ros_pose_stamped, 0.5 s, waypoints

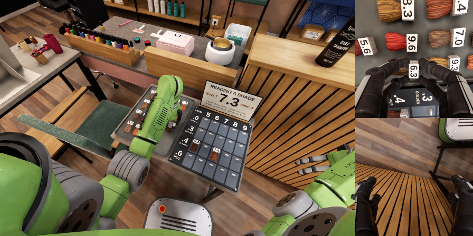R 357 -504 75, 0 0 -100, 0 100 0, 126, tips 18 -74 147, 18 74 147, -18 74 147, -18 -74 147. L 490 109 35, 0 0 -100, 93 -36 0, 14, tips 18 15 146, 18 -15 147, -18 -15 146, -18 15 146. Base. Head 10 56. Camera 102 12 684, 54 10 -83, 18 -98 0
right_pose: {position: {x: 0.3569, y: -0.5042, z: 0.0750}, orientation: {x: 0.000, y: -1.000, z: -0.001, w: 0.001}}
right_gripper: {position: 0.1261}
right_thumb: {thumb_x: 0.0185, thumb_y: -0.0738, thumb_z: 0.1467}
right_index: {index_x: 0.0184, index_y: 0.0736, index_z: 0.1467}
right_middle: {middle_x: -0.0184, middle_y: 0.0736, middle_z: 0.1467}
right_ring: {ring_x: -0.0184, ring_y: -0.0736, ring_z: 0.1467}
left_pose: {position: {x: 0.4905, y: 0.1089, z: 0.0348}, orientation: {x: 0.824, y: 0.566, z: -0.001, w: 0.000}}
left_gripper: {position: 0.0139}
left_thumb: {thumb_x: 0.0185, thumb_y: 0.0148, thumb_z: 0.1462}
left_index: {index_x: 0.0184, index_y: -0.0151, index_z: 0.1467}
left_middle: {middle_x: -0.0184, middle_y: -0.0146, middle_z: 0.1464}
left_ring: {ring_x: -0.0184, ring_y: 0.0146, ring_z: 0.1461}
base: {forward: 0.0000, left: 0.0000, turn_left: 0.000}
head: {pan: 0.181, tilt: 0.982}

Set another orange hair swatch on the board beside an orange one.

right_pose: {position: {x: 0.3569, y: -0.5044, z: 0.0749}, orientation: {x: 0.000, y: -1.000, z: -0.001, w: 0.000}}
left_pose: {position: {x: 0.4840, y: 0.0193, z: 0.0634}, orientation: {x: 0.815, y: 0.579, z: 0.001, w: 0.000}}
left_gripper: {position: 0.0000}
left_thumb: {thumb_x: 0.0185, thumb_y: 0.0121, thumb_z: 0.1455}
left_index: {index_x: 0.0184, index_y: -0.0123, index_z: 0.1458}
left_middle: {middle_x: -0.0184, middle_y: -0.0124, middle_z: 0.1456}
left_ring: {ring_x: -0.0184, ring_y: 0.0121, ring_z: 0.1455}
base: {forward: 0.0000, left: -0.0001, turn_left: 0.000}
